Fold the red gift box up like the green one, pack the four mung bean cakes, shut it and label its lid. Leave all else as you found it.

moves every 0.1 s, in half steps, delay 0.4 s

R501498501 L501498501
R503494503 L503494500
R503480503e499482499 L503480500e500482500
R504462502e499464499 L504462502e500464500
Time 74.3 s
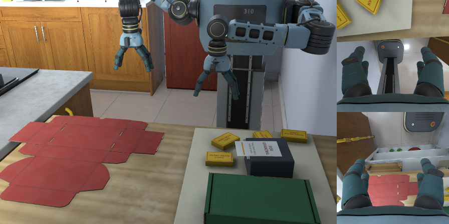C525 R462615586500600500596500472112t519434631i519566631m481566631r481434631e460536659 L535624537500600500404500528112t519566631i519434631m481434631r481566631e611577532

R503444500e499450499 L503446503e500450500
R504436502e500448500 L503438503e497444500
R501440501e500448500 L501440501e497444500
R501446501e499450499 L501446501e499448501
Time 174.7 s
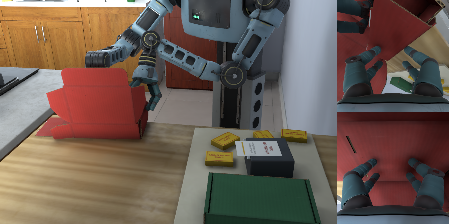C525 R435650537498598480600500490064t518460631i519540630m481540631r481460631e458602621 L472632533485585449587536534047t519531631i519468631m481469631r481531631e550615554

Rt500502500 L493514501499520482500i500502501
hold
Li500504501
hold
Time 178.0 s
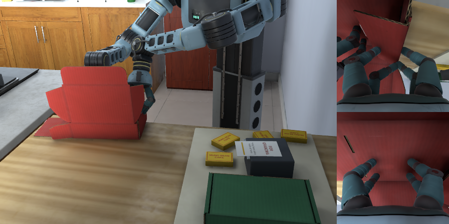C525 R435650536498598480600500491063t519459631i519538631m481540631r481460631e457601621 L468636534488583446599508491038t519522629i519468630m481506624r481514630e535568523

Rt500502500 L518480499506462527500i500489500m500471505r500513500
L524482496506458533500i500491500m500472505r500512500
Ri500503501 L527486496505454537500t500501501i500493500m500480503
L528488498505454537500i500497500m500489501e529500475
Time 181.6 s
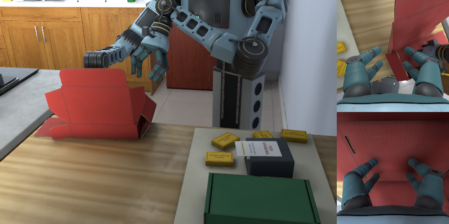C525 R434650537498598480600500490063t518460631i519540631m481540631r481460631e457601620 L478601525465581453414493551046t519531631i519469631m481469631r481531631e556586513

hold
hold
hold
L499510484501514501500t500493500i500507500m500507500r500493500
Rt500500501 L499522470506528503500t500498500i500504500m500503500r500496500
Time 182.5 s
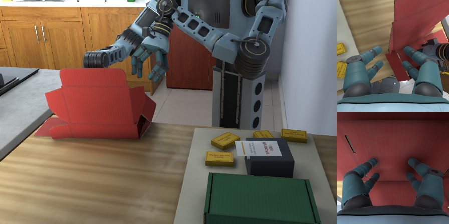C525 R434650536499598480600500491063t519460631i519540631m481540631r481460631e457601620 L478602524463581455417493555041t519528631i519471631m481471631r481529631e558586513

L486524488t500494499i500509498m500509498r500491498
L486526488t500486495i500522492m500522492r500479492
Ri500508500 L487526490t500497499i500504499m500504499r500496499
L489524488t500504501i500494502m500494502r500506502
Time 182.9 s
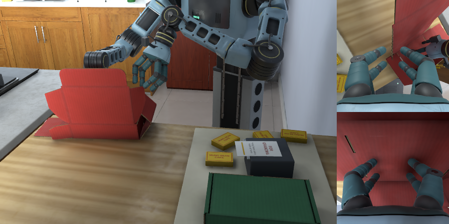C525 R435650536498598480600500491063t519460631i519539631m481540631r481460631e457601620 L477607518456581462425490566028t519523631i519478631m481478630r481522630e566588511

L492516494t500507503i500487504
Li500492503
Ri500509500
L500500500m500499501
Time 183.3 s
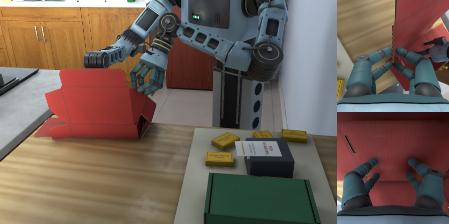C525 R435650536498598480600500491063t519460631i519540631m481540631r481460631e457601620 L474612516456581462425490566008t519514629i519490628m481490627r481510627e567589511

hold
Rt499500500 Lt500495500i500506499m500504500r500496500
Lm500505500
Lt500495500i500506500m500505500
Lt500495500i500505500m500505500r500496500
Rt500499500 Lt500495500i500504500m500505500r500496500
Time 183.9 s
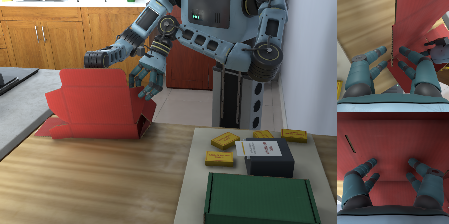C525 R435650536498598480600500491064t519460631i519540631m481540631r481460631e457601620 L473613516456581462425490566024t519520631i519480631m481480631r481520631e567590512

Lt500495500i500505500m500505500r500496500
Ri500507501 Lt500495500i500505500m500505500r500496500
Lt500495500m500505500r500496500
Lt500495500i500505500m500505500r500496500
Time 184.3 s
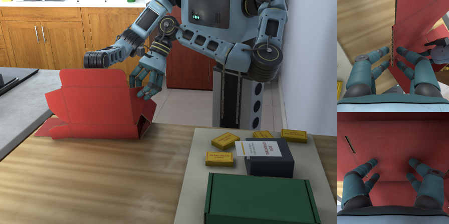C525 R435650537498598480600500490064t518460631i519541631m481540631r481460631e457601620 L473613516456581462425490566014t519515631i519485631m481484631r481516631e567590512

Ri500507500 Lt500499500i500501500m500503500r500496500
Lm500499500r500496501
Lt500500499i500500499r500496500
Rt501500500 Lt500495498i500506497m500506497r500497498
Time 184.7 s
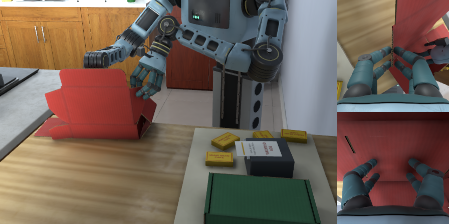C525 R435650537498598480600500490064t518460631i519540631m481540631r481460631e457601620 L473613516456581462425490566002t519508631i519490631m481490631r481511631e567590512

Lt500490496i500515493m500516493r500490494
Lt500485493i500522489m500524488r500483490
Lt500485492i500523488m500524487r500481489
R504514502
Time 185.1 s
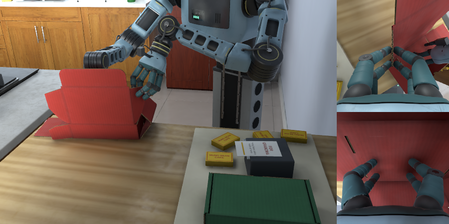C525 R435650537498598480600500490064t518460631i519540631m481540631r481460631e457601620 L473613516456581462425490566001t519508631i519490632m481490632r481508631e567590512

Ri500506501 Lm500522488r500481489
Rt500499501
hold
hold
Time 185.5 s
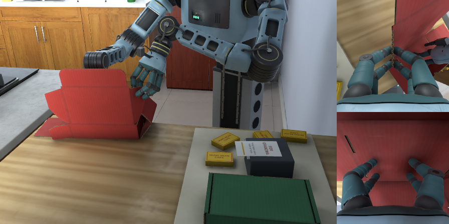C525 R435650536498598480600500491064t519460631i519540631m481540631r481460631e457601620 L473613515456581462425490566000t519506631i519493631m481493631r481507630e567590512

Rt500500501 L506500494501524504500e534492487
L512502489501546507500e567488477
L517502481501560510500
L515504478503564511500
L512504475503566511500
L509504475503566511500
L506504475501566510500
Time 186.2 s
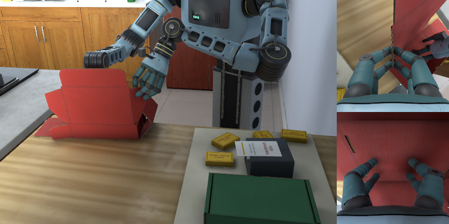C525 R435650536498598480600500491064t519460631i519540631m481540631r481460631e457601620 L474613515448580471438488577000t519506630i519492631m481494631r481507630e572589510

L503504475500566511500
Rt500501500i500507500 L501504475500566511500
L496504473501564513500
L495504474503566511500
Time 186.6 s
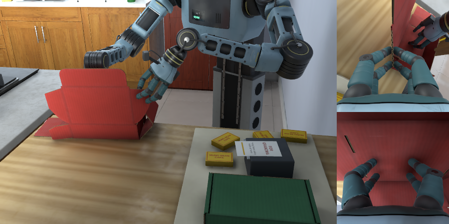C525 R435650536498598480600500491064t519459632i519540631m481540631r481460631e457601620 L476614511436577496474484595000t519506630i519492631m481494631r481507630e585586507

Rt500501500 L491502476501566510500
L488502479500566511500t500486493m500521488r500479488
L486502480500566511500
L485502481500566511500
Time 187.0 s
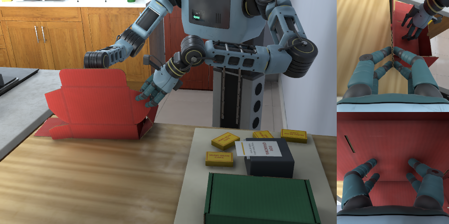C525 R435650536498598480600500491064t519459631i519540631m481540631r481460631e457601620 L477615506434572522514483597000t519506630i519493631m481494631r481507630e588585507

L482502484501566510500
L482502487500560508500
L482500490498554507500
Rt499501500 L485500495497544506500
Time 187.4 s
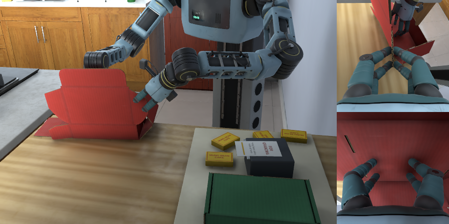C525 R435650536498598480600500490064t519460631i519540631m481540631r481460631e457601620 L476615503442567545548484586000t519506631i519493631m481494631r481507630e578586507

L490498501497530503500
hold
L500498506499506499500
Rt500501500
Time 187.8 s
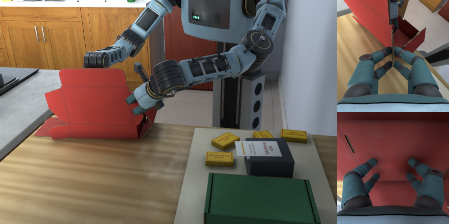C525 R435650536498598480600500490064t519460631i519540631m481540631r481460631e457601620 L473616500458563565577488562000t519506631i519493631m481494631r481507630e558580510

hold
hold
hold
hold
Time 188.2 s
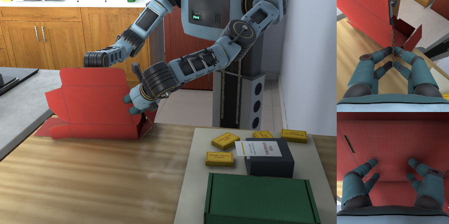C525 R435650536498598480600500490064t518460631i519540631m481540631r481460631e457601620 L472616499465563570585490552000t519506631i519493631m481494631r481507630e546573514

hold
L500500503500496497500
Rt500501501 L504500504499484496500
L508498509500472494500
L514498514499460493500i500520489e613554464
L517496517500452492500
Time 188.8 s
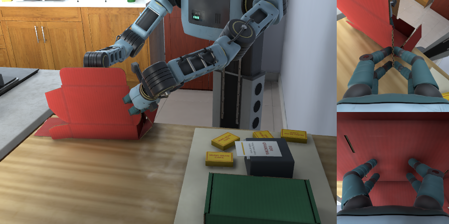C525 R435650536498598480600500490064t518460631i519540631m481540631r481460631e457601621 L472616500466563570585490551000t519506631i519493631m481494631r481507630e545573515

L517496520500444492500
L515496522502440490500
L514496523502440490500
L511494526500442489500
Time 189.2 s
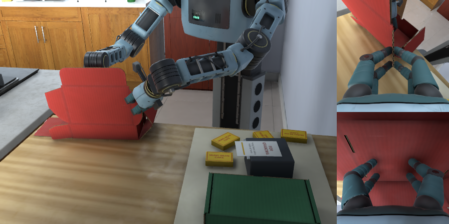C525 R435650536498598480600500490064t518460631i519540631m481540631r481460631e457601621 L473616500458565564577488563000t519507631i519493630m481494631r481507630e558580510

Rt501502501 L508494523500452492500
L504496516500470494500
Rt501502500
hold
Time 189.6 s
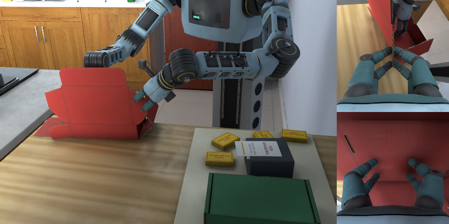C525 R435650536498598480600500490064t518460631i519540631m481540631r481460631e457601620 L475615503444567548553485583000t519506631i519493631m481494631r481507630e578585507

hold
hold
Ri500506501 L500498503500500500500
Lt500488495i500516492m500517491r500483491
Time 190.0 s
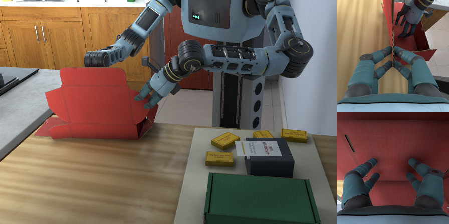C525 R435650536498598480600501491064t519460632i519540631m481540631r481460631e458601620 L476615505436570532528483594000t519506631i519493631m481494631r481507630e585585507

L500498500t500495498i500506497m500507497r500493497
L501496499t500501500i500499500m500499500r500501500
L509488497t500503500i500497500m500497500r500503500
Rt500501500 L519478493t500505500i500496500m500496500r500505500
